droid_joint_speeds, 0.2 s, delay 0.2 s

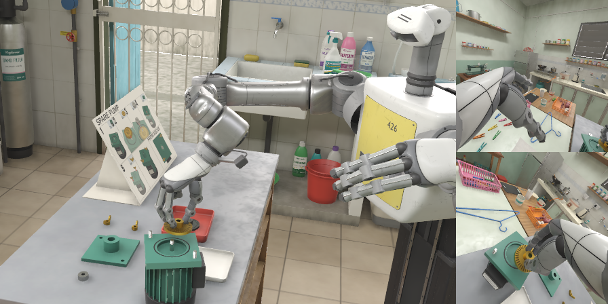R joints 76 41 -60 106 -130 85 -112, 612 -10 205, 5 1 -100, 99 16 5, 16, tips 16 33 134, 26 65 136, 7 65 135, -11 47 60. L joints 13 63 56 122 -96 90 -125, 435 416 489, 53 -57 -62, -84 -43 -32, 104, tips 9 10 133, 25 -112 135, 7 -113 135, -11 -113 131. Torso joints 734. Base. Camera 855 1054 818, -29 -88 -38, -96 29 6

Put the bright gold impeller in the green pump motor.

[0.01, -0.03, 0.00, -0.08, 0.04, -0.01, -0.04, 0.99, 0.000, 0.000, 0.000, 0.000, 0.000, 0.000, 0.000, 0.000, 0.000, 0.000, 0.000, 0.000, 0.00, 0.00, 0.00, 0.00, 0.00, 0.00, 0.00, 0.00, 0.000, 0.000, 0.000, 0.000, 0.000, 0.000, 0.000, 0.000, 0.000, 0.000, 0.000, 0.000, 0.000, 0.000, 0.000, 0.00]
